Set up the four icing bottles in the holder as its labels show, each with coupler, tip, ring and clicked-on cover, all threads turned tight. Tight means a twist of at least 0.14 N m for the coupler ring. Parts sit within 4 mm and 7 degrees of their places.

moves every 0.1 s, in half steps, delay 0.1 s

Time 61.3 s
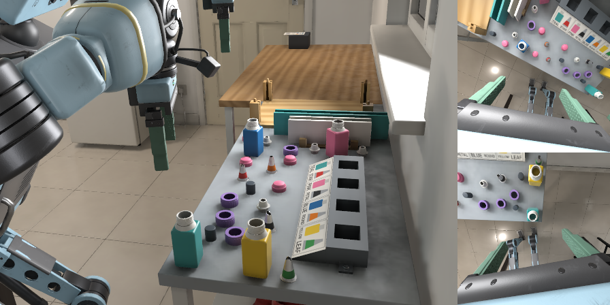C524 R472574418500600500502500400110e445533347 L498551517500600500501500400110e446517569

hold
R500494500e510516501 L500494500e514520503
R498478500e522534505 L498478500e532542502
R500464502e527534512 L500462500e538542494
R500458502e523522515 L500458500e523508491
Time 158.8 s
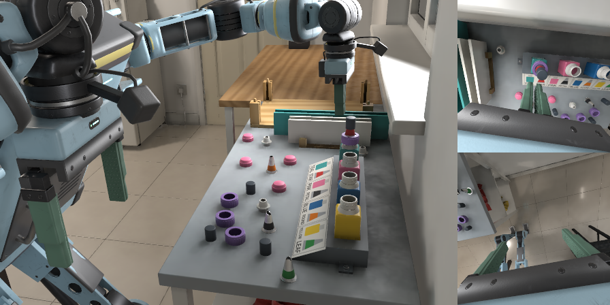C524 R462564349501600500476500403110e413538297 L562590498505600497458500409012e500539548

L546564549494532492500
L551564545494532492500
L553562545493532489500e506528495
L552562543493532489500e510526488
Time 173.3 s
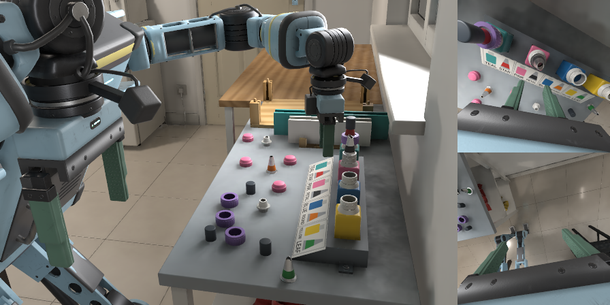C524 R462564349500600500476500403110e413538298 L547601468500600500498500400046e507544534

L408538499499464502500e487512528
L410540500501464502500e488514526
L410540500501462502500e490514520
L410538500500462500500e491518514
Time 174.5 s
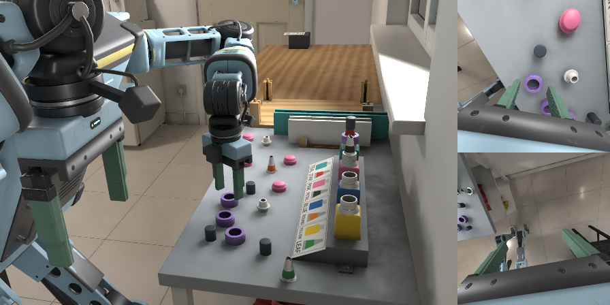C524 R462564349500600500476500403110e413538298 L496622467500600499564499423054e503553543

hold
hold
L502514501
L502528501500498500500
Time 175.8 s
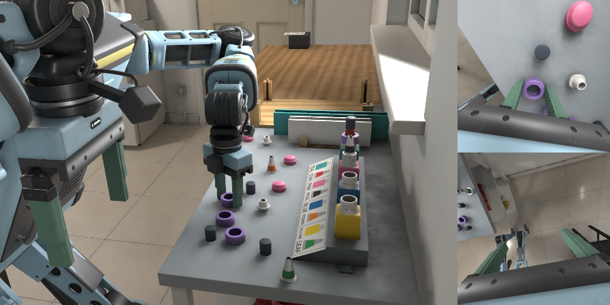C524 R462564349500600500476500403110e413538298 L496628467500600500565500424039e503557542

L500496500
L506478500500492500494
L519456500500484500500
L544440501500476500500
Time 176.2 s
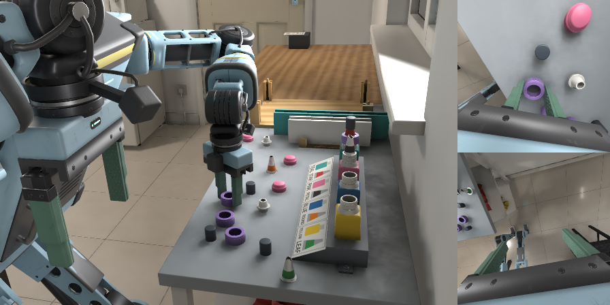C524 R462564349500600500476500403110e413538298 L496626467500600499566500425039e503556543

L565434501500470500500e498460506
L577434501500468500500e501462498
L579436501500468500500e502466494
L579436501500468500500
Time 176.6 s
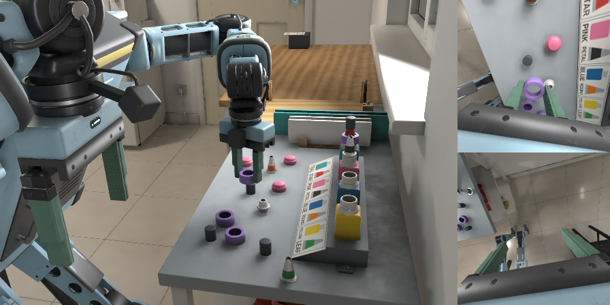C524 R462564349501600500476500403110e413538298 L509612468500600499581500441039e503548544

L582436500500470500500
L584440500500470500500
L584440500500468500500
L581440502502468501500
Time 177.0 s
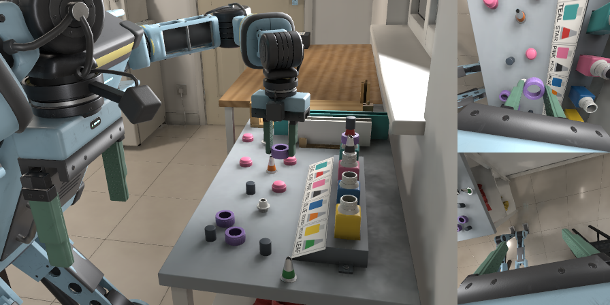C524 R462564349500600500476500403110e413538298 L527598468499600499592500461039e504542541

L582438500501468498500e512468468
L585444501501468498500e516472463
L587454502501468498500e517480453
L588486500501468498500e517492453
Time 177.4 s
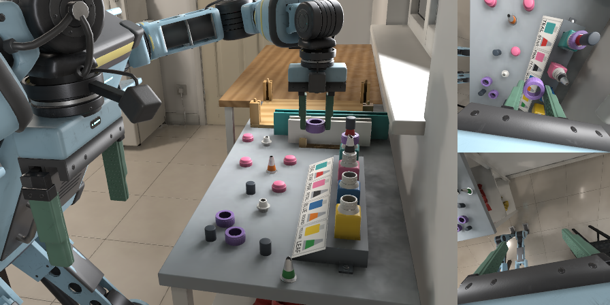C524 R462564349501600500476500403110e413538298 L545585468499600499599501485039e507537534

L579520501501468498500e516506455
L552556501500470500500e513524471
L521582500500472500500e506538494
L504570499501478498500e501530504
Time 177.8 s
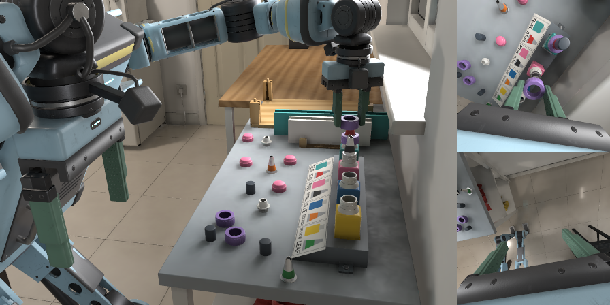C524 R462564349500600500476500403110e413538298 L561588468499600499600501509039e510538525

L500546500501486498500e501518502
L500520500
hold
L500500500
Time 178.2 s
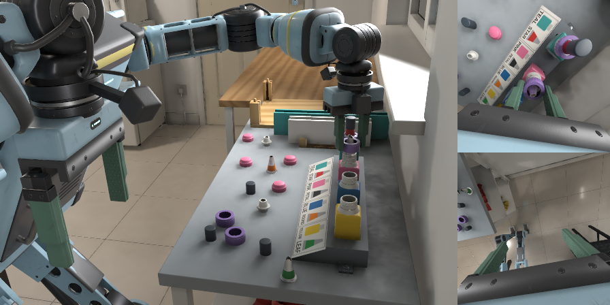C524 R462564349500600500476500403110e413538298 L562599468500600500598500521039e510542525

hold
hold
L498504499
L498510499
L498514499
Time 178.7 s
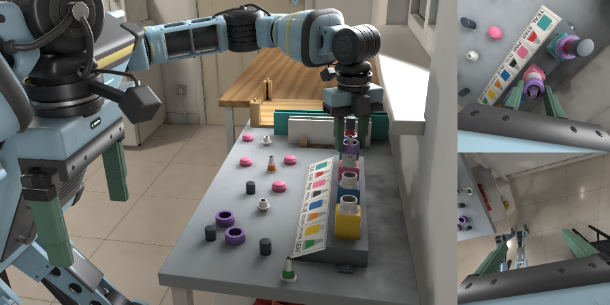C524 R462564349500600500476500403110e413538298 L561599468500600500598500521039e510542525

L500514500
L500512500
L500508500500506500500
L500504500500544500500
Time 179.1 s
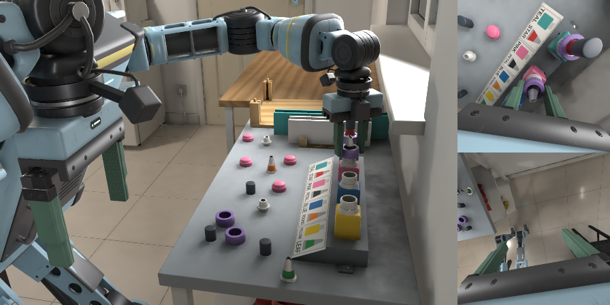C524 R462564349500600500476500403110e413538298 L562602468500600499598500520039e510544525

L499504502500584500500
L499504502500602500500e500502500
L500504500500606500500
L500504500500606500500
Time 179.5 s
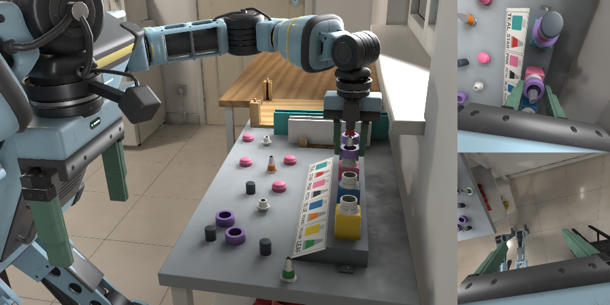C524 R462564349501600500476500403110e413538298 L561602468500600500592500460039e510545525

L500504500500606500500e497502503
L500504500499606498500
L500504500499606498500
L500504500500608500500e500502500
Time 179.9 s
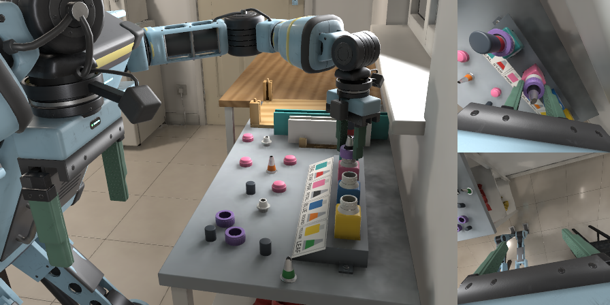C524 R462564349501600500476500403110e413538298 L561602468500600500536500407039e510545525

L500504500500608500500
L500504500498606499500
L500504500498606499500e499500502
L500504500500606500500
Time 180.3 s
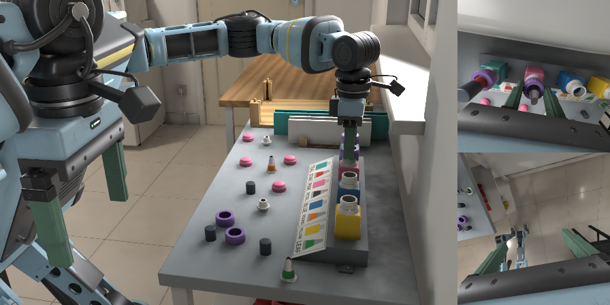C524 R462564349500600500476500403110e413538298 L562602468500600500458500409039e510546525

L500504500500606500500
L500504500498606499500
L498504499498606499500e499498502
L498504499500606500500
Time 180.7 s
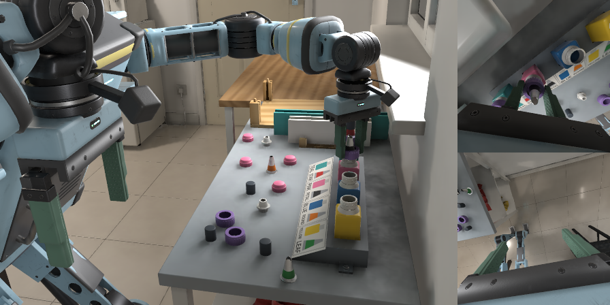C524 R462564349500600500476500403110e413538298 L562602468500600499406499467039e510547525

L500504500501606498500
L500504500500604500500
L500504500500606500500e500502500
L500504500499606498500
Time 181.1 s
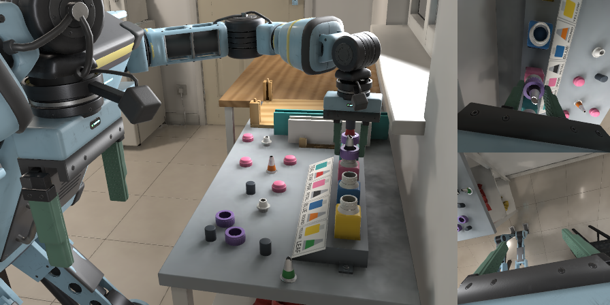C524 R462564349500600500476500403110e413538298 L562602468499600500410500544039e510547525

L498504499499606498500
L500504500500606500500e497498503
L500504500500606500500
L500504500498604499500
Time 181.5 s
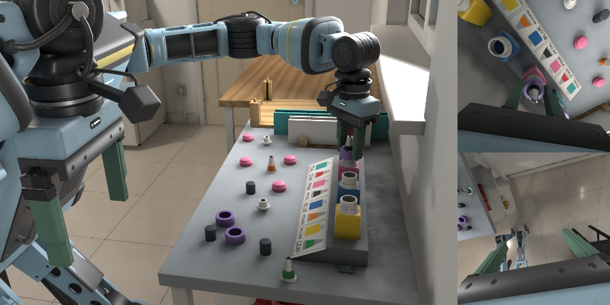C524 R462564349500600500476500403110e413538298 L562602468500600500470500595039e511547525

L500504500498604499500e499502502
L500504500498606499500
L498504499500598500500
L498502499500562500500
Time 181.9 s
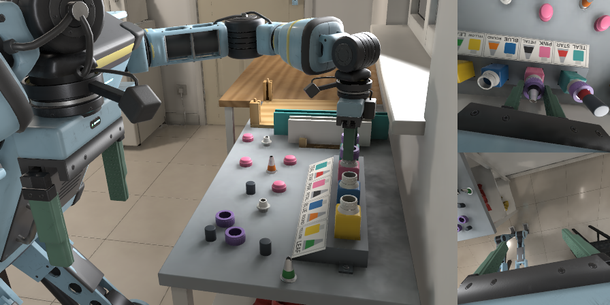C524 R462564349500600500476500403110e413538298 L562603468500600500546500589039e510547525

hold
hold
hold
L500502500499500502510
L500502500499500502509
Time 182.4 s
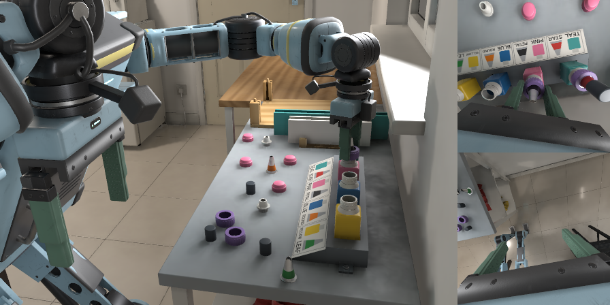C524 R462564349500600500476500403110e413538298 L562603468500600500561500579039e510547525

hold
hold
hold
L500500500498500499500
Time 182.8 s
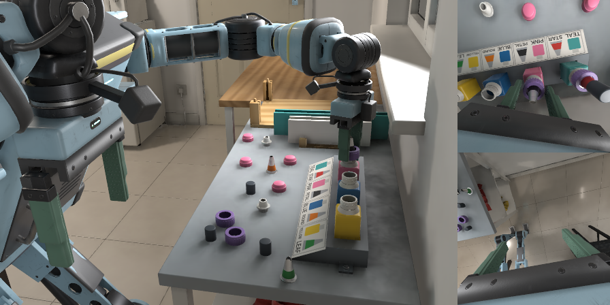C524 R462564349500600500476500403110e413538298 L561603468499600500561500579048e511548525

L500500500498476499500e499494504
L500500500500430500500
L500498500502400501500
L500500500501392502500e498498501
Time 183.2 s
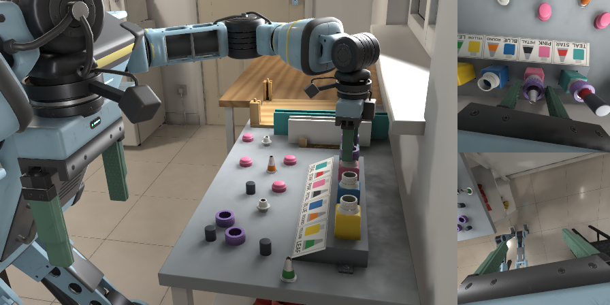C524 R462564349500600500476500403110e413538298 L561603468500600499531501595048e510547526

L500500500499388502500
L500500500500388500500
L500502500502390501500e501496498
L500500500500390500500
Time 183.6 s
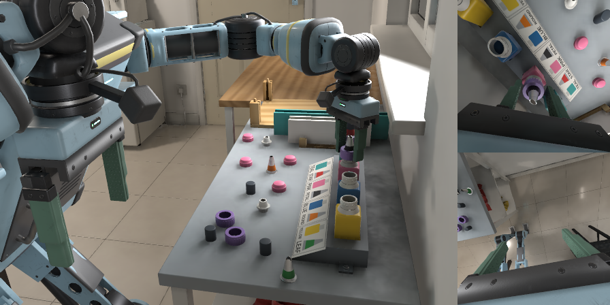C524 R462564349500600500476500403110e413538298 L561603468500600500450500587048e510547526

L500498500499390502500
L500500500499390502500e500498500
L500500500501390502500
L500500500502388501500
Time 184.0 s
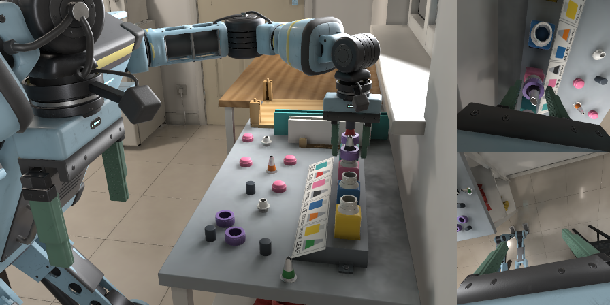C524 R462564349500600500476500403110e413538298 L561603468500600500402500522048e510547526

L500500500500390500500e499496502
L500500500499390502500
L500498500499390502500
L500500500500388500500e499498502
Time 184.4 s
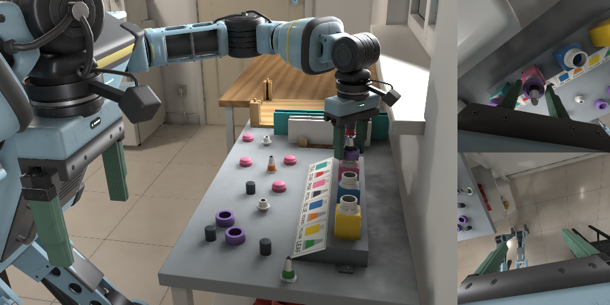C524 R462564349500600500476500403110e413538298 L561603468499600499418499442048e510546526

L500500500500390500500
L500500500499390502500e500496500
L500502500501390502500
L500500500502388501500
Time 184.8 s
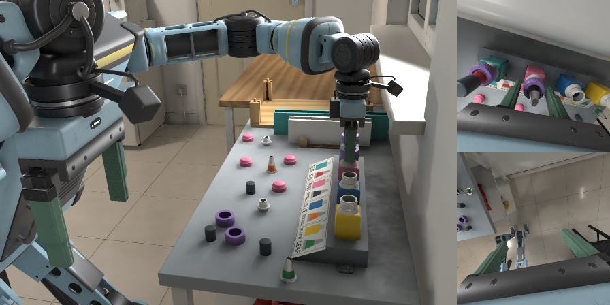C524 R462564349500600500476500403110e413538298 L561603468500600499488499401048e510546526

L500500500500388500500e499496502
L500500500500390500500
L500500500500414500500
L500500500499458502500
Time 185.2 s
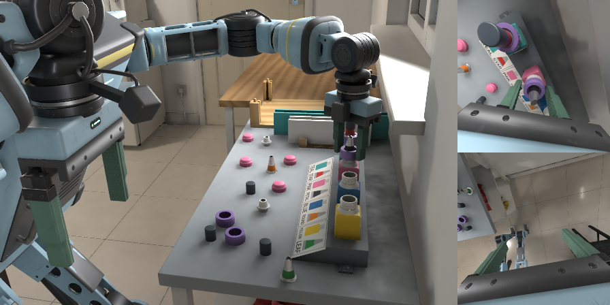C524 R462564349500600500476500403110e413538298 L561603468500600500564500423048e510545525

L500500500
hold
L500500500500502500486
L500500500
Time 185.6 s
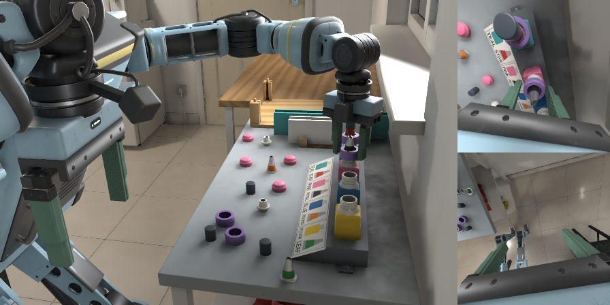C524 R462564349500600500476500403110e413538298 L561603468499600500572500430048e510546525

hold
hold
L500500500501524498500
L500500500501570498493e500496500
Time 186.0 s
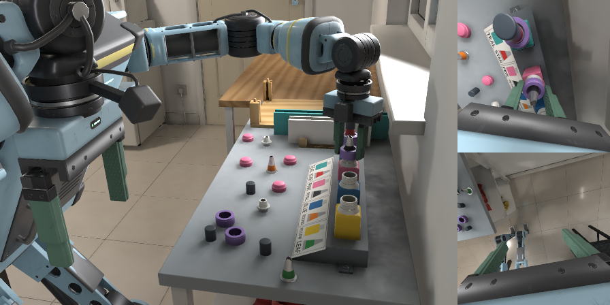C524 R462564349500600500476500403110e413538298 L561603468499600500570500428039e510546525

L500500500500600500504
L500502500500608500500
L500502500498610499500e499500502
L500502500498612499500
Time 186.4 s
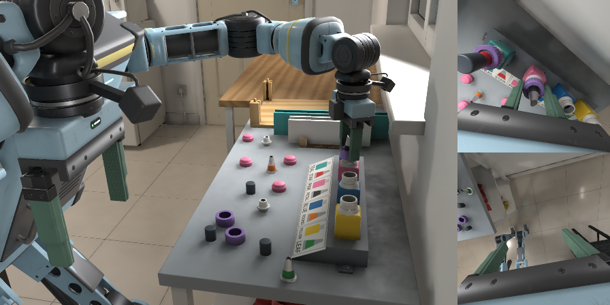C524 R462564349500600500476500403110e413538298 L561603468500600500504500400039e510546525

L501502498498610499500
L499502498498610499500e499502502
L499502498498610499500
L498500499498612499500
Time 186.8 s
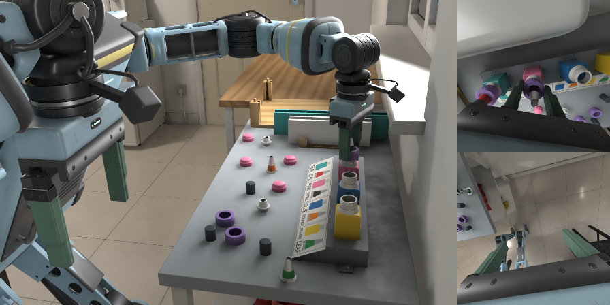C524 R462564349500600500476500403110e413538298 L562603468500600500429500430039e510546525

L498500499500612500500e500500500
L498500499500610500500
L498500499499610502500
L498500499499610502500e501500498
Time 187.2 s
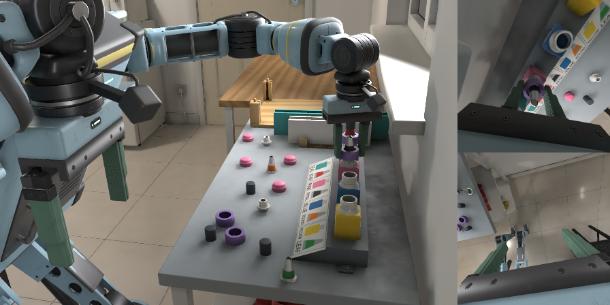C524 R462564349500600500476500403110e413538298 L562603468500600500400500506039e510546526

L498500499500610500500
L498500499498612499500
L500500500498612499500e502500499
L500502500500610500500
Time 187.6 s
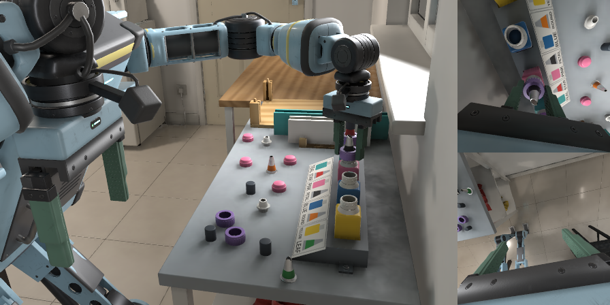C524 R462564349500600500476500403110e413538298 L561603468500600499438500578039e510547526

L500500500500610500500
L500500500498610499500e499500502
L500500500498610499500
L499502498498612499500
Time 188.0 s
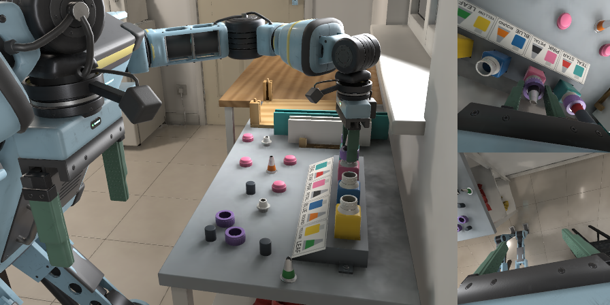C524 R462564349500600500476500403110e413538298 L561603468499600500516500599039e510547525

L499502498498588499500
L499500498498542499500e499496502
hold
hold
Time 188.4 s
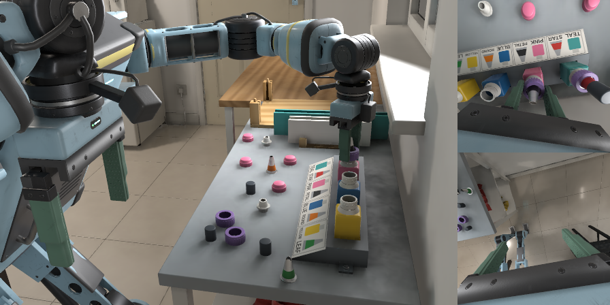C524 R462564349500600500476500403110e413538298 L561603468500600500562500579039e510547525

hold
L500500500498500501510
L500500500498500501509
hold
hold
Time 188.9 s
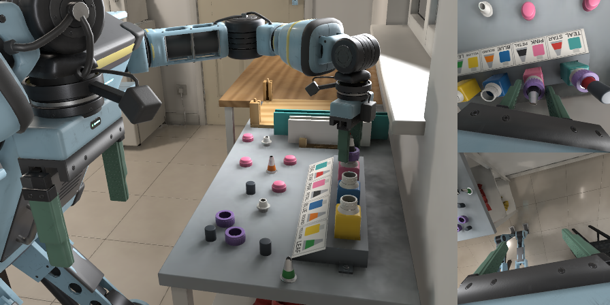C524 R462564349500600500476500403110e413538298 L561603468500600500562501579048e510547526

L500500500500474500500
L500500500500430500500
L500500500502400501500e501500498
L500500500501390502500
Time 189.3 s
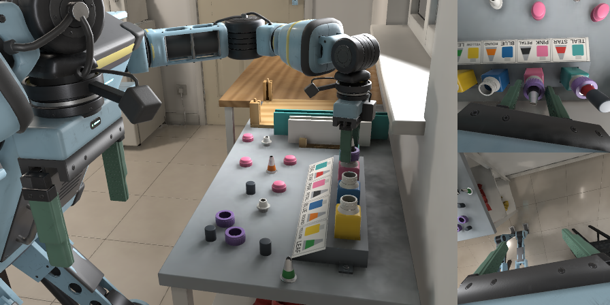C524 R462564349500600500476500403110e413538298 L561603468500600499541501591048e510548526

L500500500499390502500e500496500
L500502500500390500500
L500500500502390501500
L500500500501388502500e501494496
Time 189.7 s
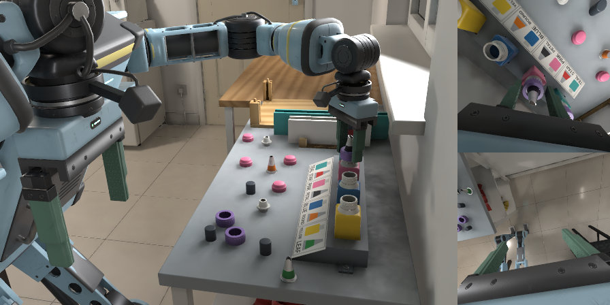C524 R462564349500600500476500403110e413538298 L561603468500600499460501592048e510547526

L500500500500390500500
L500500500500390500500
L500500500499390502500
L500500500499388502500e500496500
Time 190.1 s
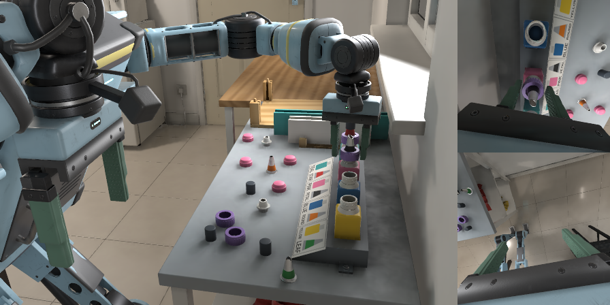C524 R462564349500600500476500403110e413538298 L561604468500600500405500532048e510547526

L500500500502390501500
L500498500502390501500
L500500500499390502500e500498500
L500500500499390502500
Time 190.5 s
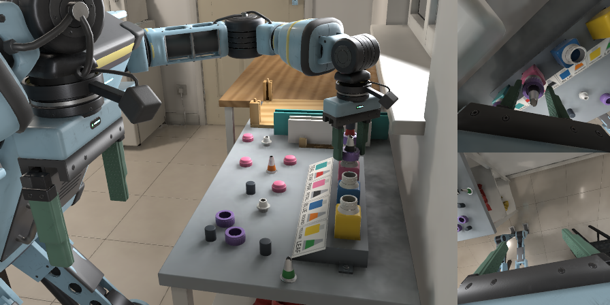C524 R462564349500600500476500403110e413538298 L561603468500600500413500451048e510547525

L500500500500388500500
L500500500500390500500e499494502
L500500500499390502500
L500500500499388502500
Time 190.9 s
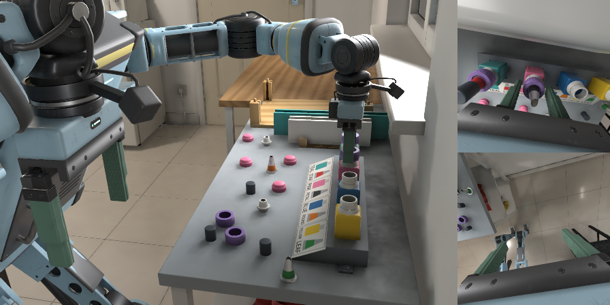C524 R462564349500600500476500403110e413538298 L561604468500600500478499403048e510546526

L500502500502388501500
L502500501502390501500e501496498
L500498500500416500500
L500498500500460500500
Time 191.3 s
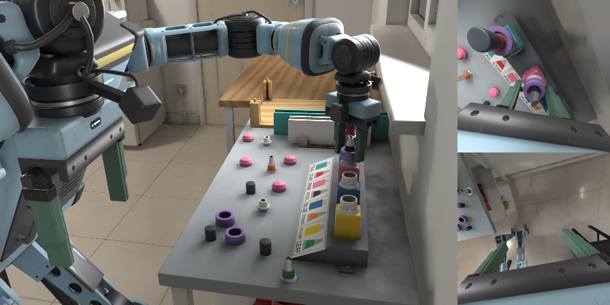C524 R462564349500600500476500403110e413538298 L561604468500600500558500418048e510546525

hold
hold
L500502500500500500486
hold
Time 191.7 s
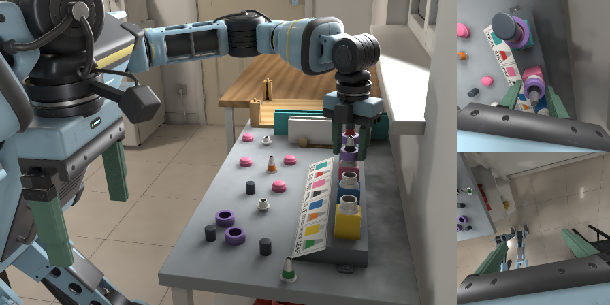C524 R462564349500600500476500403110e413538298 L561603468500600500571500430048e510546525

hold
hold
L500500500500524500500
L500500500500570500494
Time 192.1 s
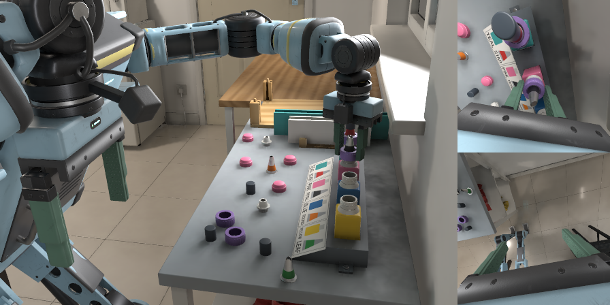C524 R462564349500600500476500403110e413538298 L561603468500600500571500430039e510546525

L500500500498600499500e499498502
L500500500498610499500
L498500499500610500500
L498500499500610500500e501498498
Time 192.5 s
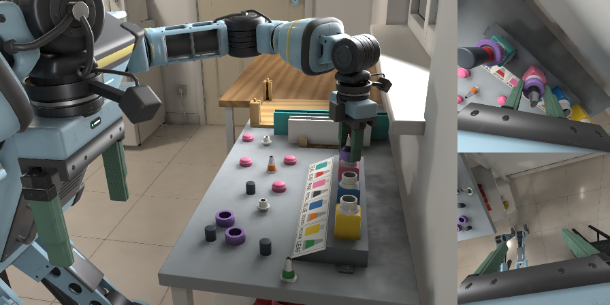C524 R462564349500600500476500403110e413538298 L562604468500600499514500401039e510546526

L498500499498612499500
L501500498498612499500
L501500498498610499500
L499500498498610499500e499500502
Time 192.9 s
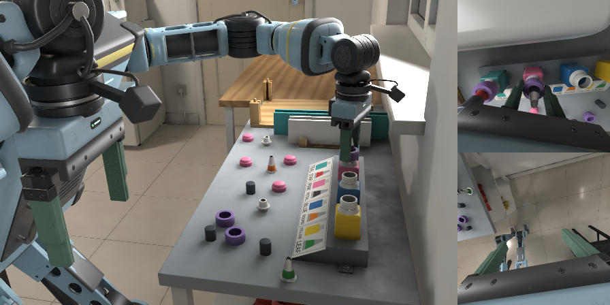C524 R462564349500600500476500403110e413538298 L561604468500600500436500423039e510547525

L499500498498610499500
L498500499498610499500
L500500500498610499500e499498502
L500500500500612500500
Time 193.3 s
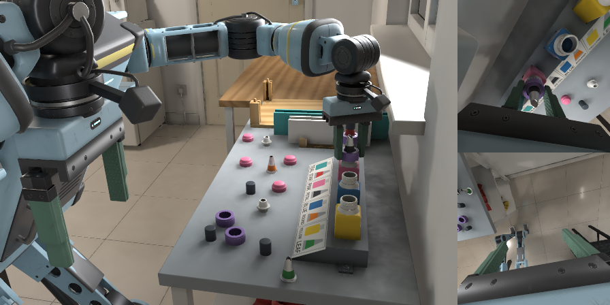C524 R462564349500600500476500403110e413538298 L561604468500600500400500495039e510547526

L500500500500612500500
L498500499500610500500e500502500
L498500499498610499500
L498500499498612499500
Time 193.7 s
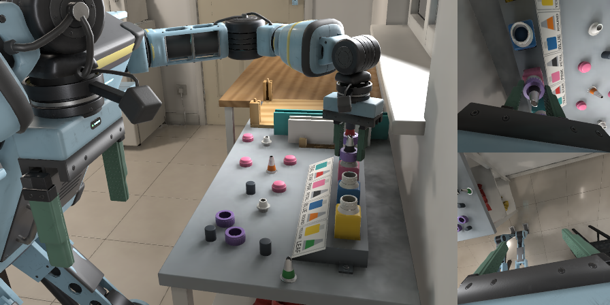C524 R462564349500600500476500403110e413538298 L562604468499600500430500571039e511547525

L500500500501610498500e500498500
L500500500501610498500
L500500500498610499500
L500500500498610499500e499498502
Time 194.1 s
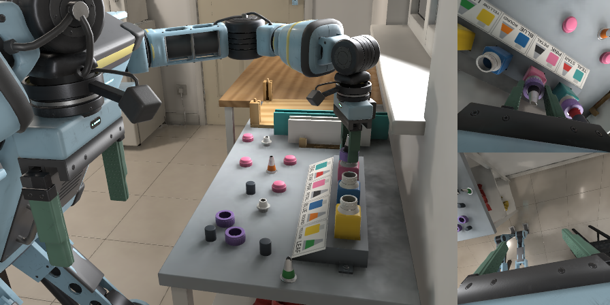C524 R462564349500600500476500403110e413538298 L561604468500600500506500600039e510547525

L501500498498586499500
L499500498498542499500
hold
hold
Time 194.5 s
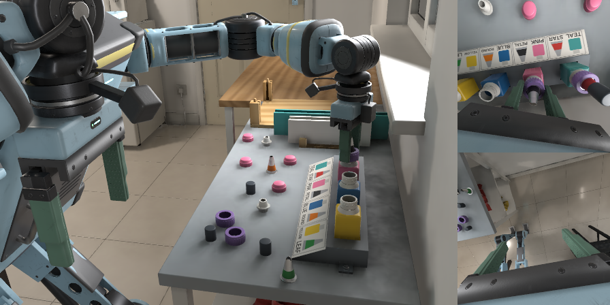C524 R462564349500600500476500403110e413538298 L561604468500600500561500579039e510547525

hold
L500500500499500502510
L500500500499500502509
hold
